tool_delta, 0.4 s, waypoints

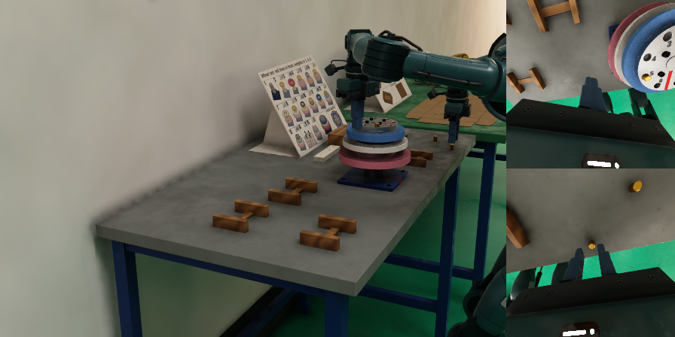R 632 577 2018, -1 100 0, 49 0 87, 26. L 257 419 1624, 0 100 -1, 81 1 59, 0. Base. Camera 620, -1 31 95, 100 3 0

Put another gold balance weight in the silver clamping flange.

R502502518500500500500 L500500500
